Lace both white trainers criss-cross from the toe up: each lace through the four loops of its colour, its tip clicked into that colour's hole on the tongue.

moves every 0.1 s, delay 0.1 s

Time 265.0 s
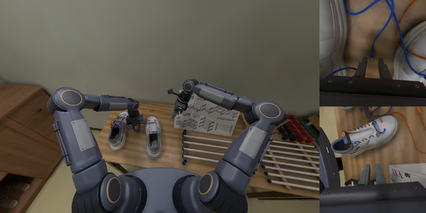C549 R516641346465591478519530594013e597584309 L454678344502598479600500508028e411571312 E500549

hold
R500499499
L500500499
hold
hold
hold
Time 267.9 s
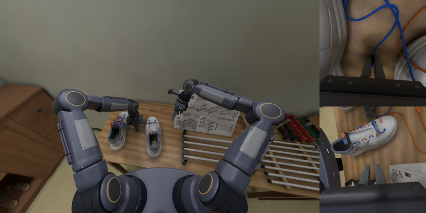C549 R516641346465591479520530593013e597584308 L453682346503598478599500514008e411575314 E500549

L502476496498482500500
L503477497499481501500
L504479497500480501500
L505482497501480502500
L506484496502481502500
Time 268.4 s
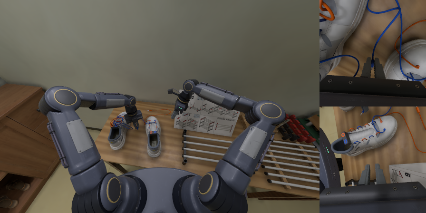C549 R516641346465591479520530593013e597584308 L455671345510597479589501546008e411567308 E500549

L506484497503481502500e502486488
L505484497503481502500
L506484497502480502500
L507484497502480501500
L507484498502481502500
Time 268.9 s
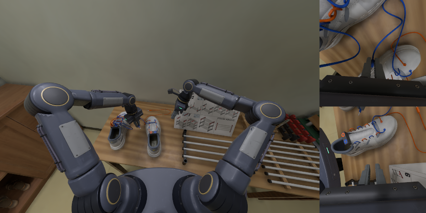C549 R516641346465591479520530593013e597584308 L458663344512598487567502574008e413558302 E500549

L509486499500482504500
L512488501497484506500
L517490505495486509500
R500500499 L520492507493487512500
R499504499 L522493508492488513500
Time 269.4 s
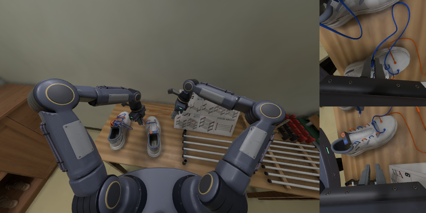C549 R516641346465591479520530593013e597584308 L464656345505599486542511590008e420554301 E500549

R498510499 L522494507492489513500
R496519498500500501500 L523497506493490512500
R494525498e501516507 L522501503495492510500
R494529498e499518509 L520507500497495506500e522514515
R494529498e498516508 L517510498499498503500e514512512
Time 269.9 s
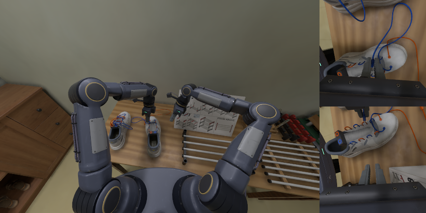C549 R514649346464591479520530593013e597588310 L476655348488596473521529593008e438559311 E500549

R494523498e498514507 L511510498500499501500
R496514499e498509505 L507506498
R498506499 L502503498
hold
hold
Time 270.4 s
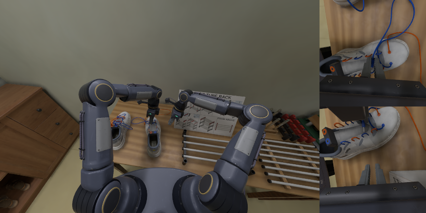C549 R512658346464591479520530593013e596593313 L480659348487595473520529594008e442563314 E500549

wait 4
L499499499
hold
hold
L499500499
R499500499
R494501499500500501500 L500500499499500499500
R489502498501501503500 L502500499499499497500
R483504497501502506500 L504502498499499495500
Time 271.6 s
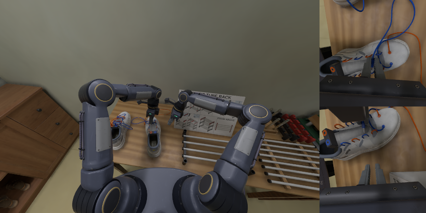C549 R511659346463590479520530593013e596593313 L480660348488595472520530593008e442563314 E500549

R478505497502503508500 L505502497499498493500
R476505497502503509500 L505503497498497492500
R475505497502503509500 L505503497498497490500
R477505496502502508500 L506503497498497490500
R480504497502502507500e499515504 L506501497498497492500
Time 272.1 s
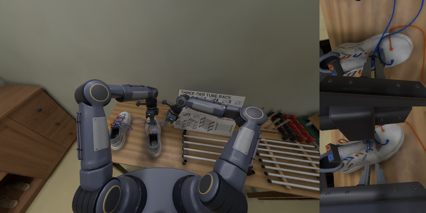C549 R500661344449585483520530593013e596598314 L483661347502595469520530593008e437564315 E500549

R485503498501502506500 L506501497498498494500
R490502498501502504500 L505501497499499495500
R493501498501501503500 L502500498
R495500499 L500499499
hold
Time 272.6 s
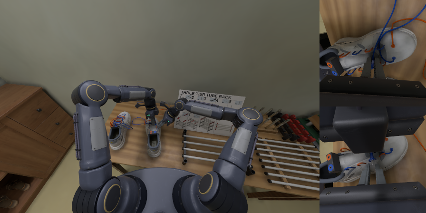C549 R494663344442581486520530593013e596603316 L485662346511594467520530593008e434566316 E500549

hold
hold
R500500499500500500487
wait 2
R499499499
hold
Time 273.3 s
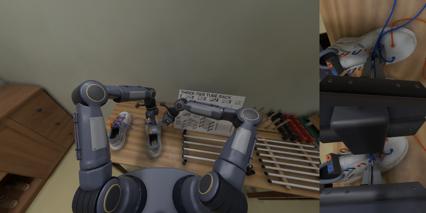C549 R493663344442580486520530593002e596603316 L485662346511594467520530593008e434566316 E500549

hold
hold
L500499499500500500510
L500499499500500500505
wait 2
R501499499 L499499499500499499500
R504499498500499498500 L493495502500499497500
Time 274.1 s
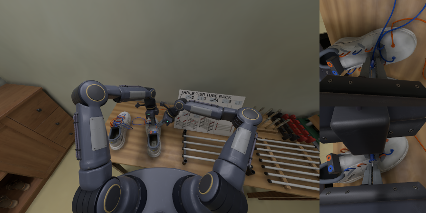C549 R493663344442580486520530593002e596603316 L485661346511594467520530593013e434566316 E500549

R506499498499499496500 L487491504499498494500
R508498497499498494500 L483492504498497492500
R509497498498497492500 L484497502498497492500
R511496498498496489500 L487501501499498493500
R511494499497496487500 L491502500499499495500
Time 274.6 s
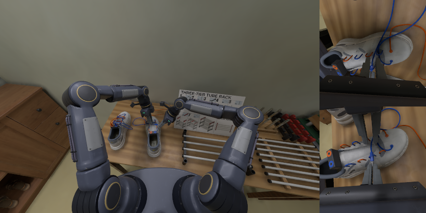C549 R497662343449584484520530593002e595600316 L480659348522591466520530593013e426566314 E500549

R512492499497496485500
R515490499497495485500 L497501499
R520486499497495486500 L498501499500500500500
R525482499498496488500e495484497
R525479498503496490500e502481491
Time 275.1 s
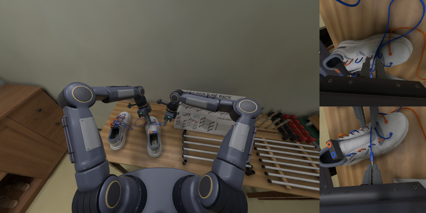C549 R504658343473593476519530593002e587590318 L477660348527590465520530593012e422567313 E500549

R524476497509495491500e506475485
R524472496513494491500e507469480
R526468496514494491500
R529466497513494492500
R533466497511495494500
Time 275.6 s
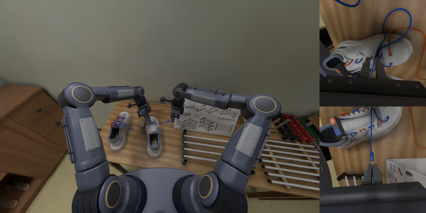C549 R517645342490599489515512598002e590576309 L477660348527590465520530593013e422567313 E500549

R538465496509495496500e519476462
R542466495507496498500e522481459
R543466495505497499500e520483457
R543465495505497499500e517484455
R543465495505497499500e514486456
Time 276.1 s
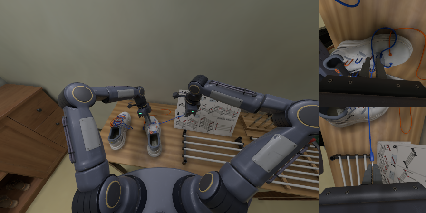C549 R537628341497600504507496600002e599563288 L477660348526590465520530593012e422567314 E500549

R543466495505497499500e511488457
R544465495506497499500e509490458
R544465495506497499500e508494461
R543466495505497499500e508498467
R544466495505497499500e508502472
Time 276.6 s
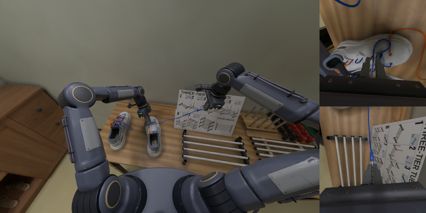C549 R560610339497599514502486599002e605557266 L477660348526590465520530593013e422567314 E500549

R541467495505498499500e508505478
R540468495505498499500
R531475496
R520483497 L500498500
R509492499 L497489503
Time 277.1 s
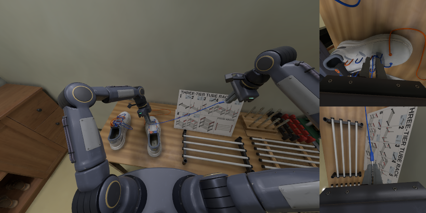C549 R580594337497597522497478597002e609559254 L477660348526590465520530593013e422567314 E500549

L493478507
L489466512
L488462514e496494494
L492474509
hold
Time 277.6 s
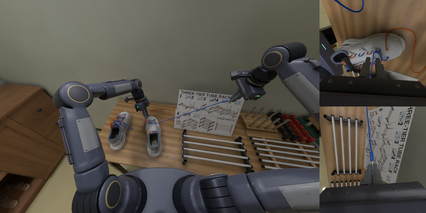C549 R583592337498598522497478598002e609559254 L474648353527590465520530593013e421564311 E500549

L499499499
hold
hold
hold
R499499498
R498499498
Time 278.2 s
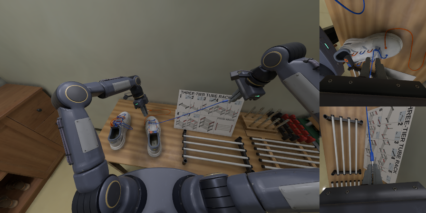C549 R583592337498598522497478598002e609559254 L473645354526590465520530593013e421564311 E500549

hold
hold
hold
R493501503500501501500 L499499498501502499500
R484503508500503502500 L499499498502504498500
R471507516500507504500 L497499497503507496500
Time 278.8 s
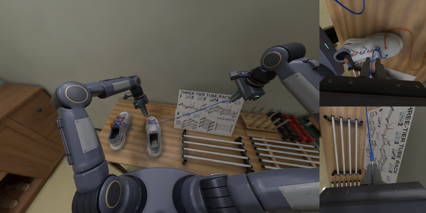C549 R581592337497598522498478598002e609559255 L473645354526590465521530593013e421564311 E500549

R461511521499509506500 L495498496504510495500
R454513525499511507500e488497535 L494498495505512495500
R450513527499512507500e489502541 L495497495505513495500
R449514528499512508500 L496498495505514494500
R450514528498512508500 L495498495505514494500
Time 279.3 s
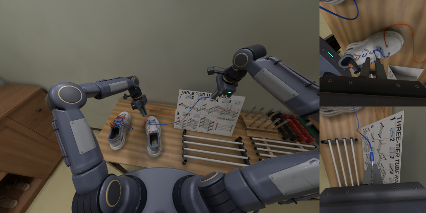C549 R562598349492597521516481597002e603556269 L471645352528590467540521589013e418563309 E500549

R454515526498513507500 L495498495505513494500
R457517523498513506500 L495497495506513495500
R463521518499515506500e489511532 L496497495506513495500
R469523514499517506500 L496498494505513495500
R473525512499519505500 L496498495505513494500
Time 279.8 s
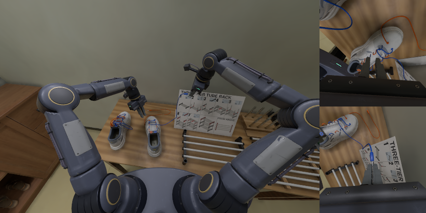C549 R539607362485597520540488591002e596560289 L469644350529591469562507578013e414562306 E500549

R475526510499519504500 L495498495506513494500
R475526509498519505500 L495498495506513495500
R475527509498519505500 L495498495506514495500
R477527509499519505500 L496498495505513495500
R478529507499520504500e488509519 L496497495505513495500
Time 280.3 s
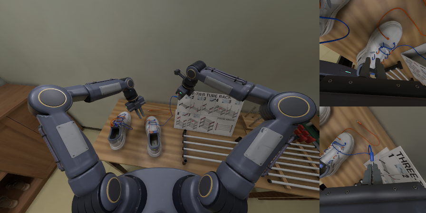C549 R526621368484596522569495572002e590563299 L467643348530591471579493561013e410562303 E500549

R482532503499520503500e489509517 L495497494506513495500
R487537498499520502500e490507513 L495498495506514495500
R491539494500519501500e490504510 L495498495506513495500
R493541491500519500500e489504510 L497498495506513495500
R495541489500519500500e489504511 L496498495506513496500
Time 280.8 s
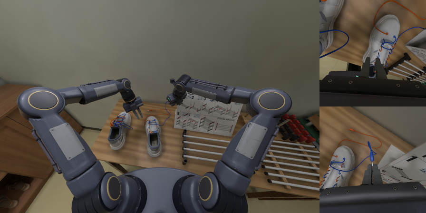C549 R517639369488596525590500544002e584566306 L464642346532591473590480539013e406561300 E500549

R496541487501518500500e489505511 L496498495506514496500e491504497
R497538481502515501500 L496498495506514495500
R498537475502511501500 L496498494506513495500
R499533471503507501500 L496497495506513496500
R500532467503505500500 L495497495506514496500
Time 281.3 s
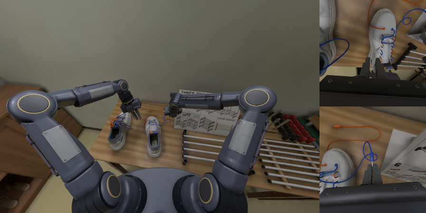C549 R515660361495595530599499517002e579568310 L462642344533591475594469515013e401562297 E500549

R500530466502504500500e494505506 L495498495506513496500
R500530466502504500500e494509509 L495498495506513496500
R500528469502503501500e494512511 L497498495506514495500
R500523475502502501500 L497498495506514495500
R501519482 L496498495507513496500
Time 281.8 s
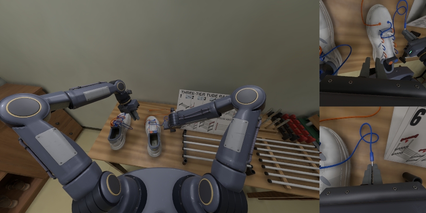C549 R515676345497594534599499510002e575570314 L460640342534591477592462488013e398562294 E500549

R501513488 L496498495507513496500
R501508493 L496498495507513496500
R501505496500501500526 L496498495506513496500
L496497495506514497500
L496498494506514497500
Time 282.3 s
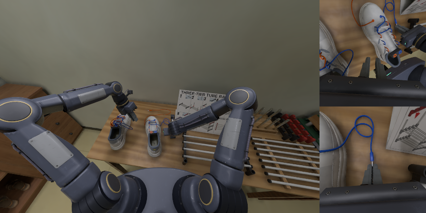C549 R515683339497594535600500509002e574574317 L458640340536591479583459462013e394563290 E500549

R500496499 L496498494507513496500
R500492500499500500500 L495498495507513496500
R500491502494499499500 L496497495507514496500e491505495
R500492506488500498500 L496498495507514497500e491506495
R500494508485500498500 L496498495506513497500
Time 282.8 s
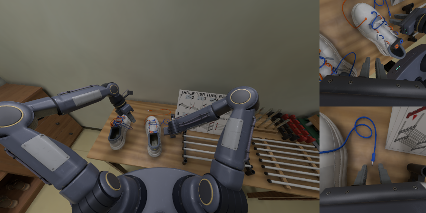C549 R515681340498595532600499509028e574573316 L455639337537591481568460438013e391564287 E500549

R499496508483500499500 L496498495506513497500
R500497508481500499500 L496497495507513496500
R500497508481500499500 L496498495507513496500
R499496507481500499500 L496498495507513497500
R499496507482500499500 L497498496506512498500
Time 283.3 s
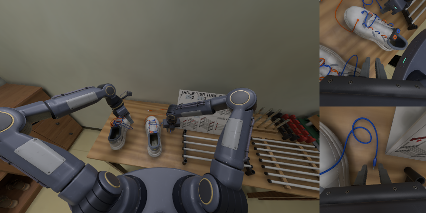C549 R515679344501600502600499509028e575577318 L453638335539591483548465420013e387565283 E500549

R500496506486500499500 L498498496505509498500
R500497504490500499500 L499499497503506498500
R500498501494500499500
L500499499
hold
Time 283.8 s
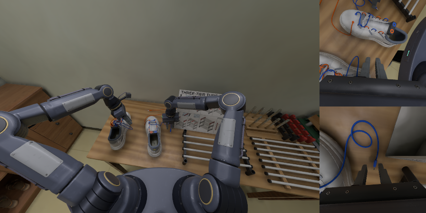C549 R515677347502598478600500509028e573585323 L452638334539591484535469412013e385566281 E500549

hold
hold
hold
R502500500 L502499499
hold
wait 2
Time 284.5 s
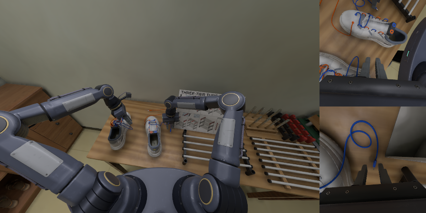C549 R515677347502598478600499509028e573585323 L452638334539591484535469412013e385566281 E500549

R498501499501504500500
R497503499501508500500e502504501
R497506499501512501500
R499509499500514501500
R500511499500511500500
R500512499500506500500
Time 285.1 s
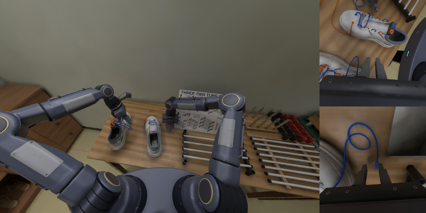C549 R514680347499598479600500493028e574586323 L452638334539591484535469412013e385566281 E500549

R503509500
R506505500
R506505499500500500472
hold
hold
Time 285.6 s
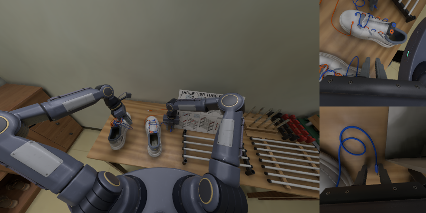C549 R515684348498598479599500488028e574588324 L452638334539591484535469412013e385566281 E500549

R500499499 L500499498
hold
hold
hold
hold
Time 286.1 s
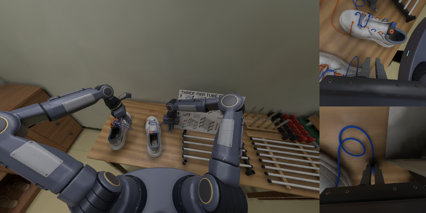C549 R515684348498598479599500488008e574588323 L452638334539591484535469412013e385566281 E500549

R499496499
R495490497499501500500
R495481496498504500500
R498473495497507500500
R501470494498510500500e507486491
R500473494499513499500
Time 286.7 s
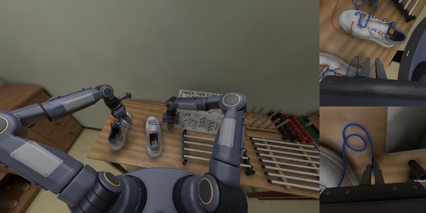C549 R514677346497597477599500483008e574584322 L452638334539591484535469412013e385566281 E500549

R498478494501516499500
R496481494502517498500
R495482494502518498500
R495482494503519499500
R495482494503518499500
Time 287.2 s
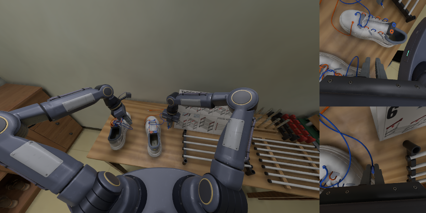C549 R512666344493598480590498456008e575574317 L452638334539591484535469412013e385566281 E500549

R495482494502518499500
R493482495502518499500e498485491
R492483495502518498500e496487492
R490485496500517496500
R487488499498515494500
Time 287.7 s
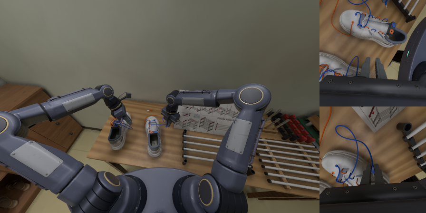C549 R509657341490599487571498430008e574565311 L452638334539591484535469412013e385566281 E500549

R483491502496513491500
R480493503495512488500
R479494503494511486500 L501502499
R479494503495511486500 L502507499
R479496503496510487500 L504514499
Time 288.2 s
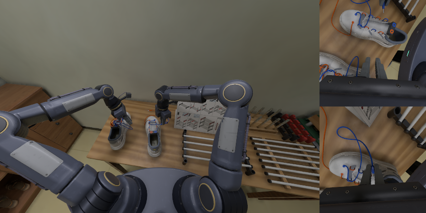C549 R500652342504598481550482416008e559564315 L452638334539591484535469412013e385566281 E500549

R479499501497508489500 L506522499501501500500
R481505498498505492500 L507528499
R484509496 L507529499e497517515
R488510495500501499500 L507526499
R493508496 L505519499
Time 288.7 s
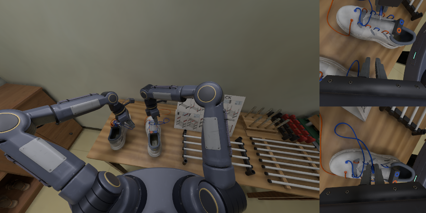C549 R490653343518595475536470412008e542569319 L455650334539591484534470411013e385571286 E500549

R497504497 L503510499
hold
R501500499 L501500500
hold
hold
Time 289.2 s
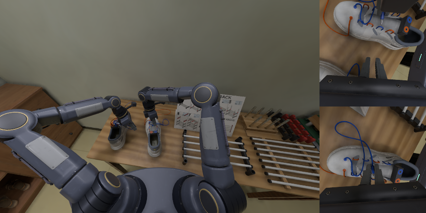C549 R487656342518595475535470411008e540570320 L456656334539591484535470411013e384574289 E500549

hold
R499500499499500501500 L506500498501498498500
R497501498498499502500 L512501498502496496500
R496502497498500504500e506507505 L518503499503496494500
R496503496498502506500e510506505 L522505501503496493500
R497503496497503509500 L525505501503497492500
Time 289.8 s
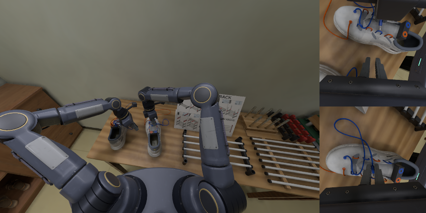C549 R486657341515595473537469412008e541572321 L460656334544589488537470412013e384575289 E500549

R496503496496503510500 L525505501503497492500
R495502496496503509500 L523504501504497492500
R494501496497503507500 L520504501503498493500
R495500496498502506500 L515503500502499495500
R497500497498501505500 L511502500502499496500
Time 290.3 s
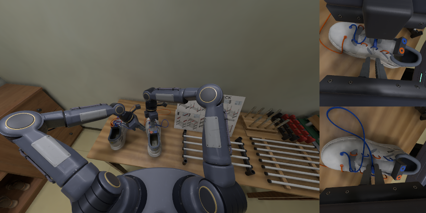C549 R483658340500594467536469412008e547575323 L471659335556583495537470412013e382580292 E500549

R499500498499501503500 L507501499
L505501499501499499500
hold
hold
hold
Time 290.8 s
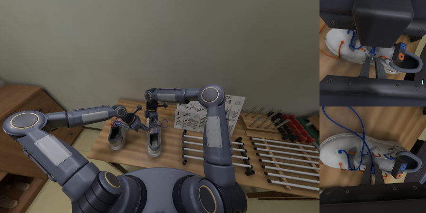C549 R482659339495594465536469412008e548575323 L475660335560580498537470412013e383582293 E500549

L501499500500500500487
hold
L501499499
hold
hold
hold
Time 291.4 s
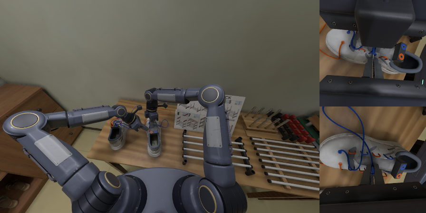C549 R482659339495594465537469412008e548575323 L475660335560580498537470412002e383582293 E500549

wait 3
Le507489500
Le514478501
Le517474501
Le517476501
Le514482501
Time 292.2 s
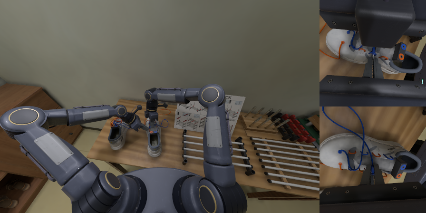C549 R482659339495594465537469412008e548575323 L475660335560580498537470412002e387575293 E500549

hold
hold
R500500499500500500510
R500500499500500500505
hold
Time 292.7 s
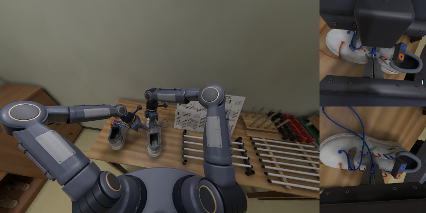C549 R482659339495594465537469412008e548575323 L475660335560580498537470412002e391570293 E500549

hold
R501499499
R505496501500500502500 L498499499500500501500
R511491505499501504500 L495499497499501502500
R516491507497503507500 L493498496498502505500
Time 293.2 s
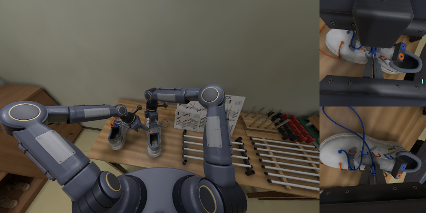C549 R483658339494594465537469412013e549575323 L475660335559580498537470412002e391570293 E500549

R519495507496503508500 L492497496497502507500
R517500505497502507500 L492496497496503509500
R512501502498502506500 L490495497495504511500
R506501500 L488493497495505513500
R503501500 L487491497494505515500
